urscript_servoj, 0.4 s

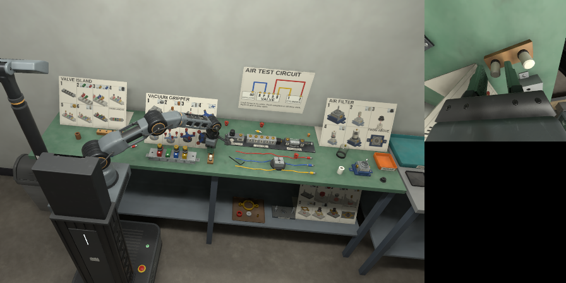R joints 59 64 51 0 65 43, 379 -529 51, 0 0 -100, -98 20 0, 36. Torso joints 532. Base. Camera -922 -566 1323, 73 2 -68, 8 -100 5
servoj([1.0270, 1.1218, 0.8876, -0.0044, 1.1299, 0.7442])
rq_move(159)
set_torso([0.532])
set_base([0.000, 0.000, 0.0000])

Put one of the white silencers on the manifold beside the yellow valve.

servoj([1.0275, 1.1207, 0.8959, -0.0043, 1.1229, 0.7438])
rq_move(229)
set_base([0.000, 0.000, -0.0004])
